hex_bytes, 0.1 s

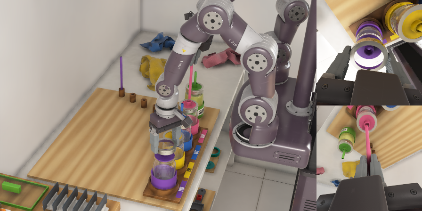R 139 870 1682, -17 96 21, -77 0 -64, 9. L 44 1014 1371, 0 100 1, 83 0 56, 72. Base. Camera 1211, 1 53 85, 100 -2 0

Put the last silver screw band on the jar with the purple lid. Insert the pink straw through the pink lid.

826806886800800800ED37F080382C8008008005C7800800800
